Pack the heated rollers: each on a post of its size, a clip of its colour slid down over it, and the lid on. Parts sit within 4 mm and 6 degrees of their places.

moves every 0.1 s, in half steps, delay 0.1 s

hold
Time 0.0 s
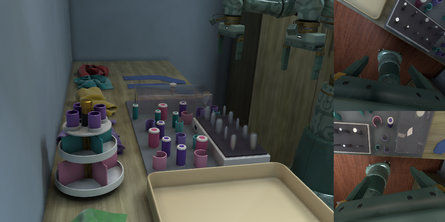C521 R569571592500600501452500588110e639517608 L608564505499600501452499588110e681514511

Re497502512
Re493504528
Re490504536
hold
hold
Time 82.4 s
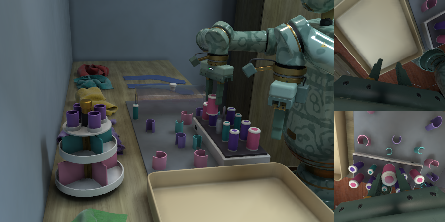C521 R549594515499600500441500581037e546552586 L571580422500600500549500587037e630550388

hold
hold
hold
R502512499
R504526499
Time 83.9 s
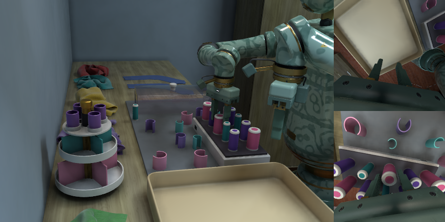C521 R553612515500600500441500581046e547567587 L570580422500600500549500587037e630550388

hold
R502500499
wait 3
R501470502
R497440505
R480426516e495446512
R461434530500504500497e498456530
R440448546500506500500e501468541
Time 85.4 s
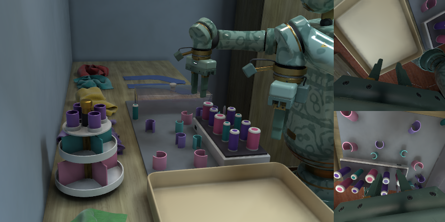C521 R530592533500600500446500584039e548554601 L570580422500600500549500587037e630550388

R416490563500508500500
R416492563501508502500
R416494565501506502500
R416496563501506502500
R416498563501506502500
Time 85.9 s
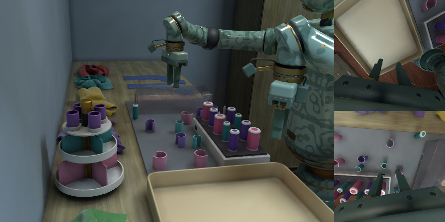C521 R507590550500600500452500588036e549554605 L570580422500600500549500587037e630550388

R417498561501506502500
R425498552501506502500
R439498542e494504471
R465498524
hold
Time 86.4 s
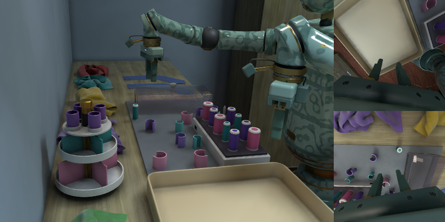C521 R488590564501600499456501590036e548555599 L570580422500600500549500587037e630550388

hold
hold
R500500500 B500499501
B499491505
B499478513
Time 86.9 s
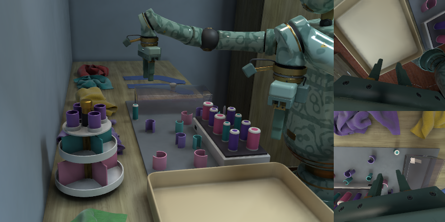C521 R488590564500600500455500589036e547555600 L571580422500600501549500587037e630550389

B498464522
B498455527
B498454528
B498461524
B499475515
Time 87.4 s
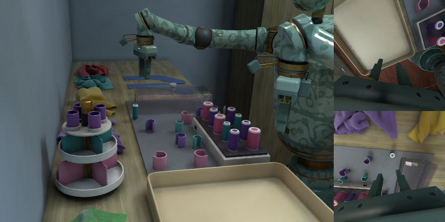C521 R482590570500600500448500585036e538555611 L577580436500600500542500591037e640550408

hold
hold
hold
hold
hold
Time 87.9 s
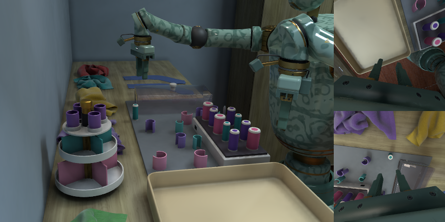C521 R481590570500600500447500585036e537555612 L578580438500600500540500592037e640550410

hold
hold
hold
hold
R496526499500502500500 L496478490
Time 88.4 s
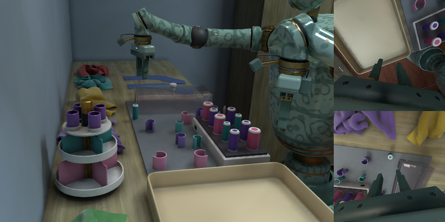C521 R481590570500600500447500585036e537555612 L578580438500600500540500592037e640550410

R489554498500506500500 L490462475e496478501
R483578497500508500500 L477472451e492474503
R481586495500510500500 L468494434
R478578492500510500500 L473520436
R478562492 L479534449498500500500
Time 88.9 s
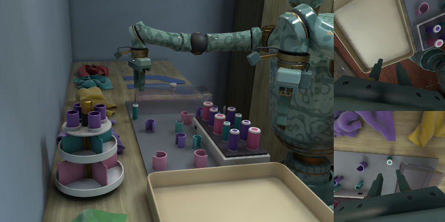C521 R477607570501600500452500588036e538564606 L573575427500600501540499592037e638547410

R485532496498504502500 L489524473
L497508492
hold
hold
R500524500
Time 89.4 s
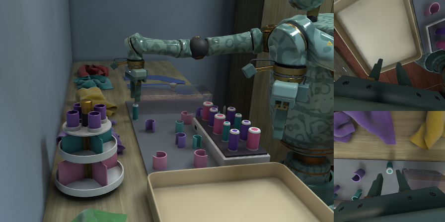C521 R475613569500600500454500589036e538565604 L570580422500600500540500592037e638549410

R501548504 L502500500
R501552504
R500538502
R502524500
R502514500
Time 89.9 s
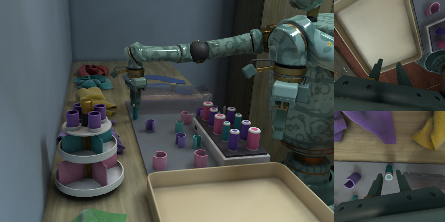C521 R475623569500600500454500589036e539570604 L570580422500600500540500592037e638549410

R500506500
hold
hold
R502498500500500500479
hold
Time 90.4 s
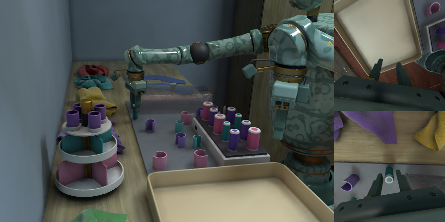C521 R475625569500600500454500589036e539570603 L570580422500600500540500592037e638549410

hold
hold
R502494502
R514468500500500500492
R530440495
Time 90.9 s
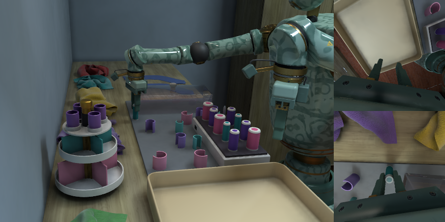C521 R476622569500600500454500589022e539570605 L570580422500600500540500592037e638549410

R555428488
R578428484
R594436482
R600444481
R604452480
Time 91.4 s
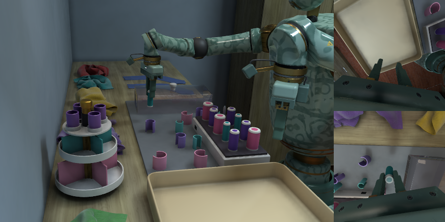C521 R495605565498600500454500589022e540566620 L570580422500600500540500592037e638549410

R608456479
R608460479
R608464479
R610468477
R612472477
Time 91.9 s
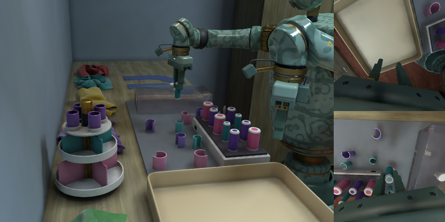C521 R523595559499600500455500589022e540556627 L570580422500600500540500592037e638549410

R612476477e495470493
R614482476e493476485
R614490478
R612496479
R600504481
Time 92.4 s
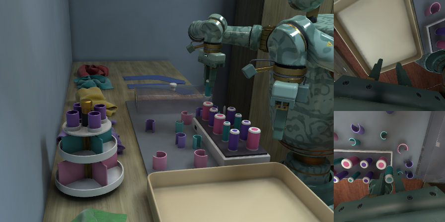C521 R551592553499600500455500589022e539549623 L571580422500600500540500592037e638549410

R582510484e493494461
R549508489
hold
R504500501
hold
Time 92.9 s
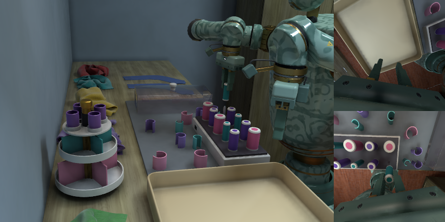C521 R562593551500600500455500589022e538548618 L570580422500600500540500592037e638549410

R500502500
R499512496
R499526494
R499534496
R500536500
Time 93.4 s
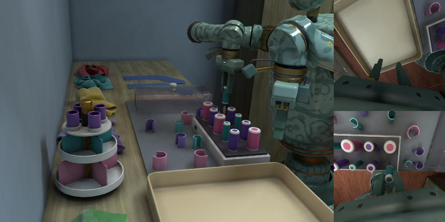C521 R562598550500600500454500589022e538552617 L570580422500600500540500592037e638549410

R502544502
R502552500e502550502
R500552500e504552501
R500546502500500500510e505544503
R500528502500500500509
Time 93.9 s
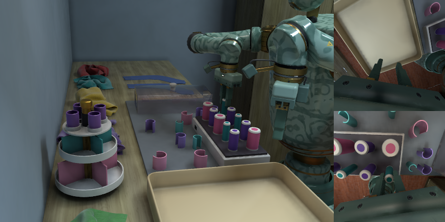C521 R562611550500600500455500589030e538563618 L570580422500600500540500592037e638549410

hold
R500500500
R502500500
hold
hold
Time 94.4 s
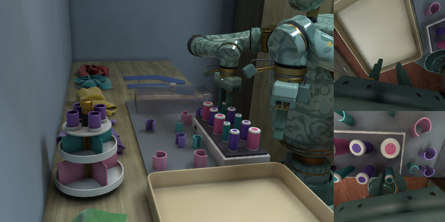C521 R562612550500600500455500589031e539564618 L571580422500600500540500592037e638549410

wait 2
R500472502
R498448502500498500500
R490446512500492500500
R482462527500482500508
R474490551500466500500e516514558
